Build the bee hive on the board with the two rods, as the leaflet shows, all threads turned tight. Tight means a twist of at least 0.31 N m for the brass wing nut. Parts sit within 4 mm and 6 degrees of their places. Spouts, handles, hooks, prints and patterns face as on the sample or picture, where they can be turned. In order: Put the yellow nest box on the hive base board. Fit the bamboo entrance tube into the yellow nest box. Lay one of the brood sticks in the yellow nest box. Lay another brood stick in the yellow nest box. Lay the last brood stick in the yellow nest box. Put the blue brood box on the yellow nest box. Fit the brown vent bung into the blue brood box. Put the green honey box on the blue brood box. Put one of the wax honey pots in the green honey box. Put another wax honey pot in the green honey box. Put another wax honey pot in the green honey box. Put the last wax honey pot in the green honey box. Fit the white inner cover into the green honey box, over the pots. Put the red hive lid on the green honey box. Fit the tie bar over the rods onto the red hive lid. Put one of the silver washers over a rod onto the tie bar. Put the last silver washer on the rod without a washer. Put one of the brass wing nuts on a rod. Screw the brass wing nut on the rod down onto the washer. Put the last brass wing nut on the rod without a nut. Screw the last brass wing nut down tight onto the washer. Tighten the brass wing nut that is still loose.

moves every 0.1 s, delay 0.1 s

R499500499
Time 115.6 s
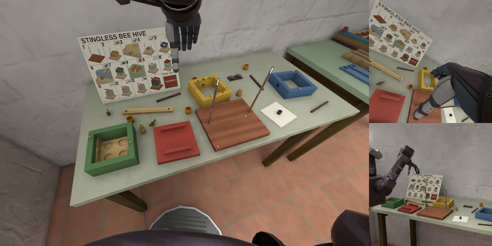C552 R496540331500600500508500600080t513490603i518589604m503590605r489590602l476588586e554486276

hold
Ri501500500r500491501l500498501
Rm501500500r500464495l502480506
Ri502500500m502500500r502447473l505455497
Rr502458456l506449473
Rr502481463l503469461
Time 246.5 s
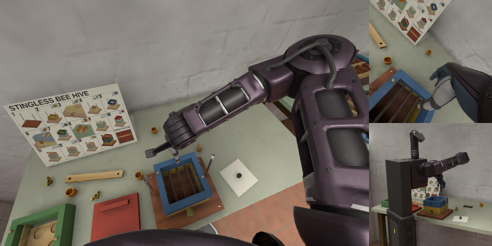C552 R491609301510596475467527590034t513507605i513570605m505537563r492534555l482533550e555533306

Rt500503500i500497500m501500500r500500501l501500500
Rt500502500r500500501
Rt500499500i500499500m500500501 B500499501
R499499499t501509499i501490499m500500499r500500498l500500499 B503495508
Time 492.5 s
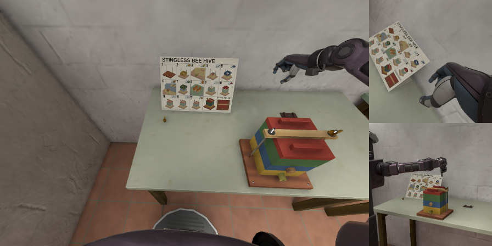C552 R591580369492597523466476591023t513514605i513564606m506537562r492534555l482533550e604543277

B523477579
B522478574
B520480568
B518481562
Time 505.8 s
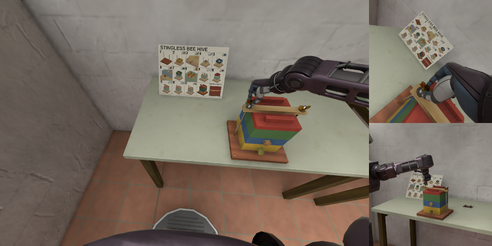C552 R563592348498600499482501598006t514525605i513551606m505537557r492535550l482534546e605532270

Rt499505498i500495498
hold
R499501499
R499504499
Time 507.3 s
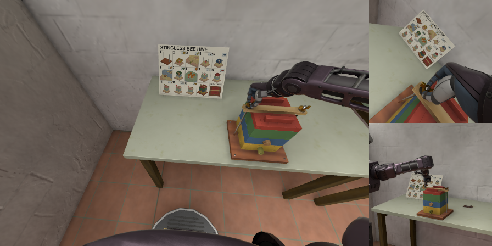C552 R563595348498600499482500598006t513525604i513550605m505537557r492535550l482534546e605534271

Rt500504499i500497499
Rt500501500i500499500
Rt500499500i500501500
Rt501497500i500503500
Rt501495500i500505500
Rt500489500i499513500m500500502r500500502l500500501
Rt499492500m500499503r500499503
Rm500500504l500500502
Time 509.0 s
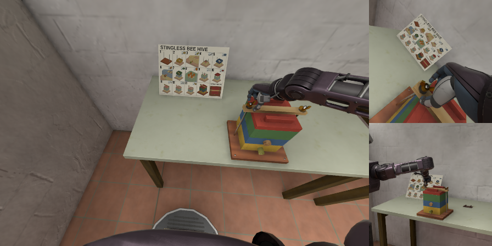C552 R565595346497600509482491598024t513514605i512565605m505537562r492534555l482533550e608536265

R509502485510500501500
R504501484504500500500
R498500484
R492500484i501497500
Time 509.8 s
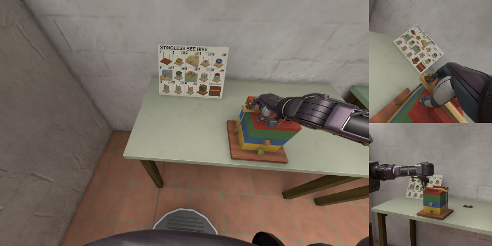C552 R564596336495597524483475595024t513514605i512566605m505537562r492534556l482532551e613543254

R487499514
R493500517i501501500
R500500517
R507500515i500503500
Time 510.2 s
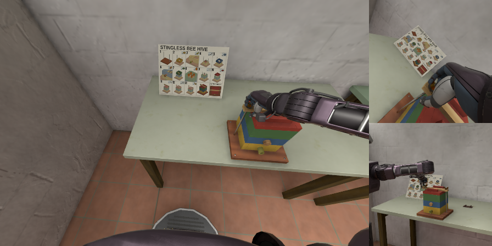C552 R559595342495597524482476595022t513514605i513560605m505537562r492534556l482532551e610541262

R512500510i500504501
R516500505i499505501
R517500498i499505500
R517500492i498505500
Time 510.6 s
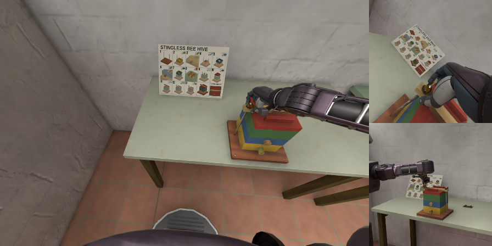C552 R564595345495597524482476595023t513514605i514562606m505537562r492534556l482532551e611540262

R512500487
R506500483
R498499482i499498500
R492499484
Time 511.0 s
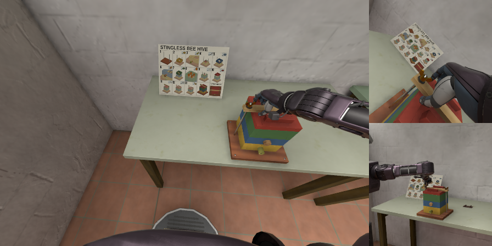C552 R569596341495597524482475595026t513514605i512569606m505537562r492534556l482532551e613542255

R486500488i500495499
R482500493i501494499
R480500500e495495514
R480499506i502495500
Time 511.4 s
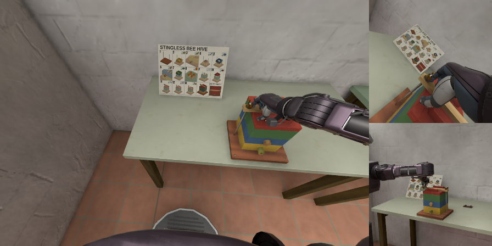C552 R564596336496597524483475595024t513514605i511566605m505537562r492534556l482532551e613542255

R485499513
R491501516
R499500517i501502501
R506500516i500503501
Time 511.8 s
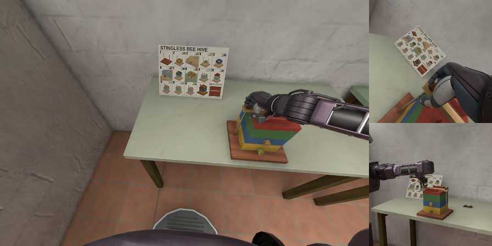C552 R559596341495597524482476595022t513514605i513560605m505537562r492534556l482532551e610541262

R512500512i500504501
R516500506i499504500
R517500499i499504500
R516500493i499504500
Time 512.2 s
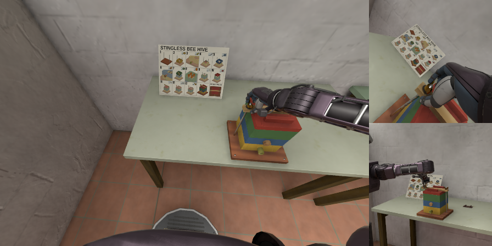C552 R565596345495597524482476595023t513514605i514563605m505537562r492534556l482532551e611541261

R512500487i499503500
R507500483
R500500482
R494499483i499497500
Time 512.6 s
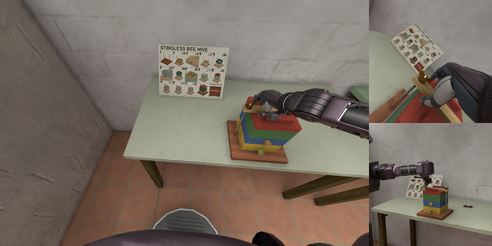C552 R569597340495597524482475595026t513514605i513569606m505537562r492534556l482532551e614543254

R487500487i499495500
R482500492i500494500
R480500499i501494499e495496513
R480499506i502494499
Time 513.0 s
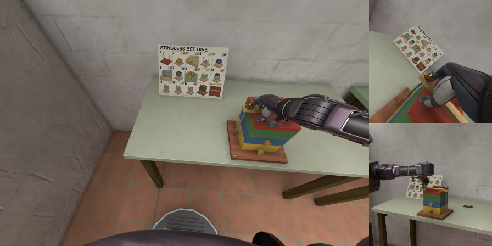C552 R564597336496597524483475595025t513514605i511567605m505537562r492534556l482532551e613543255

R484499512
R490500516
R498500517
R505500516i500503501
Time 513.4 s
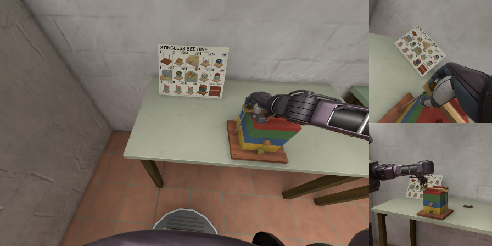C552 R559596341495597524482476595022t513514605i513560604m505537562r492534556l482532551e610541262

R511500512i500504501
R515500508i500504501
R517500501i500504501
R517500494i499504501
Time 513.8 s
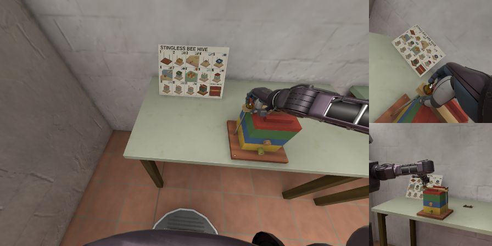C552 R564596346495597524482476595023t513514605i514562605m505537562r492534556l482532551e611541261

R514500488i499503500
R508500484
R501500482i499499499
R496500483
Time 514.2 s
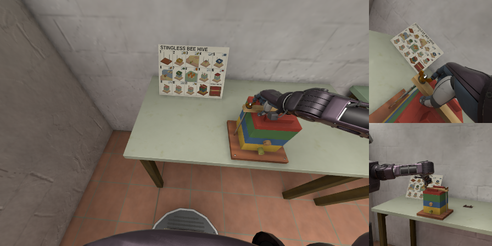C552 R569597342495597524482475595026t513514605i513568606m505537562r492534556l482532551e613542256

R495499489i499496500
Ri500495500
hold
Ri501495500
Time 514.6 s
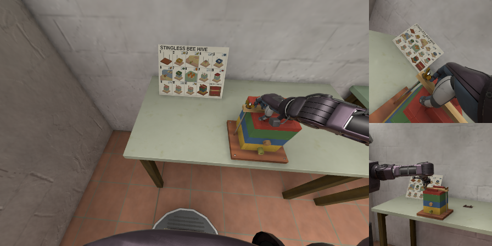C552 R568597337495597524483475595025t513514605i511568605m505537562r492534556l482532551e614543252

Ri501495500
R497500499
R491500496i501496499
R485500495
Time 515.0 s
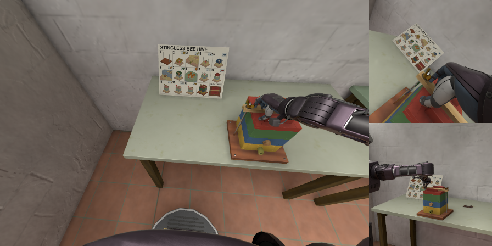C552 R568597337495597524483475595024t513514605i512565605m505537562r492534556l482532551e614543253

R481500498
R481500504i501498500
R484500510
R489500515i501501501
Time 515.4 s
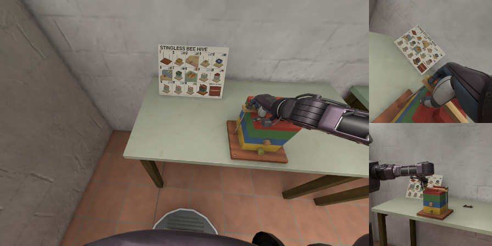C552 R562597337495597524483475595022t513514605i513561604m505537562r492534556l482532551e612543257

R497500517
R503500515i500504501
R504500509
Ri499505500
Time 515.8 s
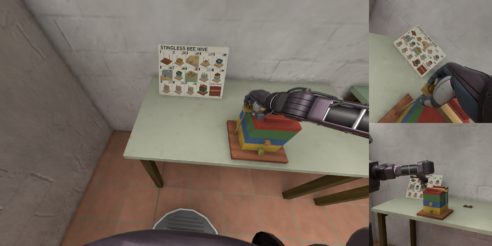C552 R560597344495597524482476595022t513514605i514561605m505537562r492534556l482532551e610542263

R500499500
Ri499504500
Ri499504500
R500500500
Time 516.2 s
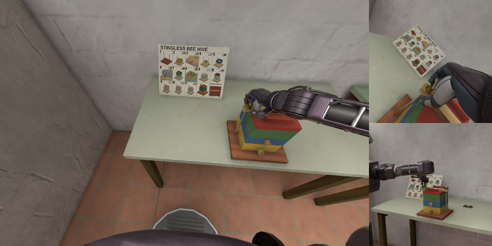C552 R561597344495597524482476595023t513514605i513564605m505537562r492534556l482532551e610542263

R504500502
R509500505
R513500504
R514500500i499502500
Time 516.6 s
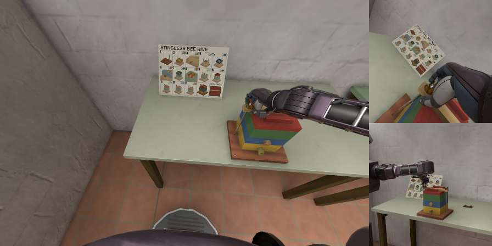C552 R563597345495597524482475595024t513514605i513565605m505537562r492534556l482532551e611542262

R513500494
R510500489i499500500
R505499490
Ri500497500
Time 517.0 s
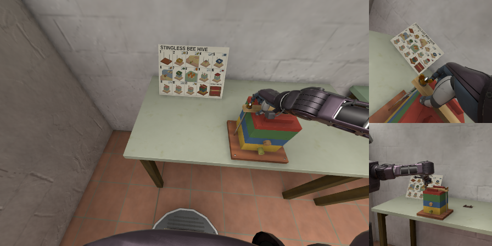C552 R568597342495597524482475595026t513514605i512568605m505537562r492534556l482532551e613543256

hold
R499500499i500495500
Ri500495500
R500500494i500494500
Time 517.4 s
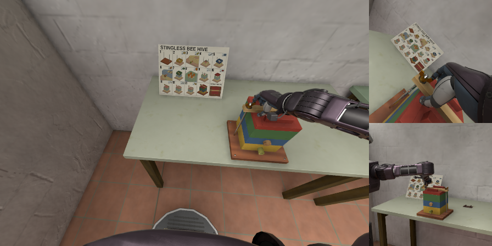C552 R569597342495597524482476595026t513514605i512568606m505537562r492534556l482532551e613543256

R500499489i500494499
R498499487i500493499
R495500489i500492499
R495500492
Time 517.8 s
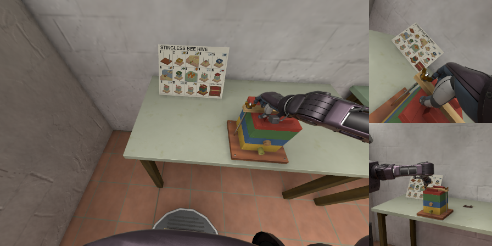C552 R568597339496597524482476595026t513514605i512569605m505537562r492534556l482532551e614543253

Ri501490499
Ri502489499
Ri503488499
Ri503487499
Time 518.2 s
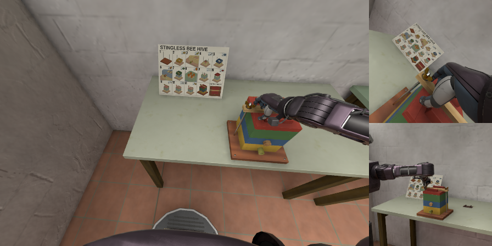C553 R568597338496597524483476595026t513514605i511569605m505537562r492534556l482532551e614544253

Ri503486499
R495499494
R490499491i502486499
R486499490i502485498
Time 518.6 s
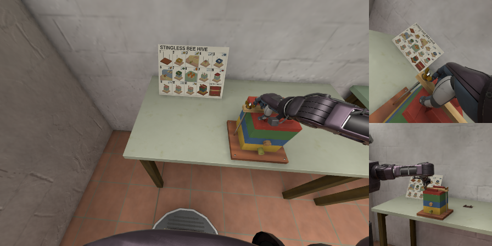C553 R568597337496597524483476595025t513514605i512568605m505537562r492534556l482532551e614544252

R483499493
R484499495i504484498
R486499496
hold
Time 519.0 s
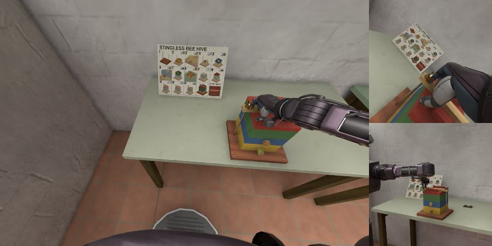C553 R564597336496597524485475596024t513514605i511565605m505537562r492534556l482532551e612544254

Ri504486498
hold
hold
R498500498i504490499
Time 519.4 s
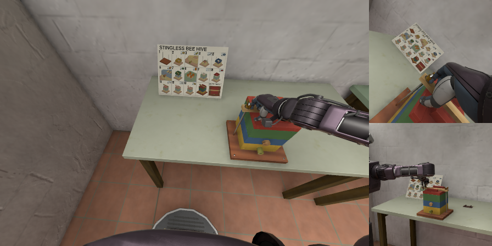C553 R564597336496597524485475596023t513514605i512562605m505537562r492534556l482532551e612544254

R504498499
R505490499i504492499
R501484502i502496500
R489487514i500504501e494489516
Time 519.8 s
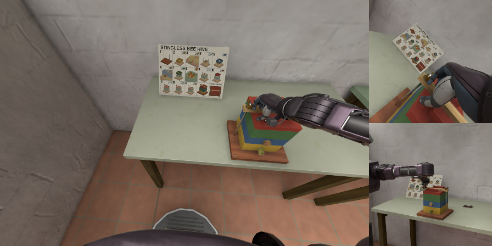C552 R567595337495597524483476596019t513514605i515554604m505537562r492534556l482532551e614544253

R479495524i497509501e489488530
R482505520i497509501
R492511508i498506500
R500511501i499503500
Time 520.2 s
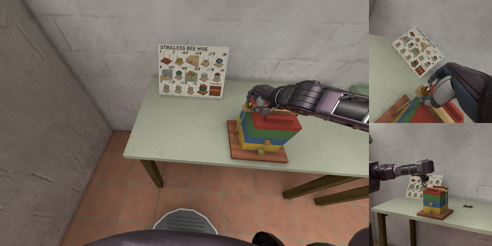C553 R561593344496597524482476595023t513514605i513563605m505537562r492534556l482532551e611540262

R506508500
R515504500
R523502498
R522501495
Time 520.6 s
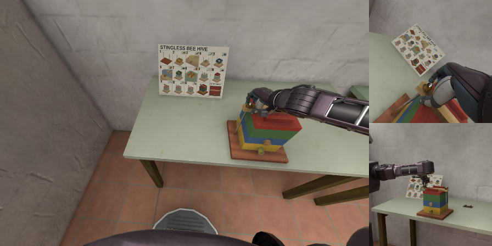C552 R563596345495597524482475595024t513514605i514565605m505537562r492534556l482532551e611541261

R520501494
R516501496
R514500498i493491499
Ri492487499
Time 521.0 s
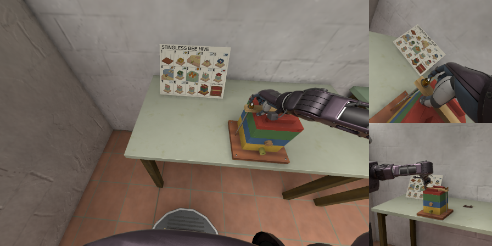C552 R568596343495597524480476595028t513514605i520574606m505537562r492534556l482532551e614542257

Ri491485499
Ri491483498
Ri491482498
R513500498i492480497
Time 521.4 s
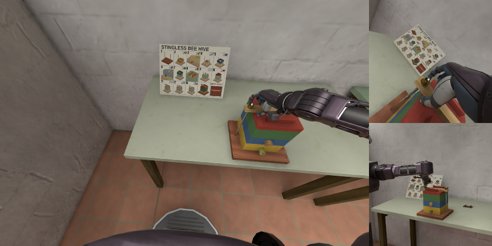C552 R569596342495597524479476595028t513514605i518573606m505537562r492534556l482532551e615542256

R512500497i493479497
R514500494i494478497
R516500491i495477496
R516500491i495475496
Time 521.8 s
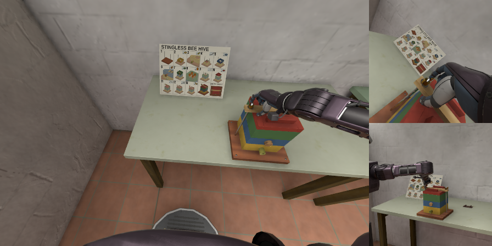C553 R569596342495597524479476595028t513514605i516573606m505537562r492534556l482532551e615542255

Ri495472495
Ri496470495
Ri496468494
Ri497466493
Ri498465492
